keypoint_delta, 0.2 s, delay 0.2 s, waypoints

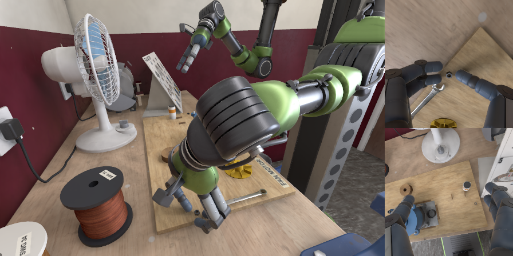R -36 93 697, -55 82 -17, -15 10 98, 122, tips 0 -70 145, 12 69 147, -12 69 147. L -5 309 241, 0 100 -1, -76 1 65, 20, tips 0 19 129, 12 -18 130, -12 -18 130. Base. Camera 322, -2 44 90, 100 3 0

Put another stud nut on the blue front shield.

R499501499500500505501499496t500500500i500500500m500501500 L501501500507500494493500506t500496500i500505500m500505500 B500500500
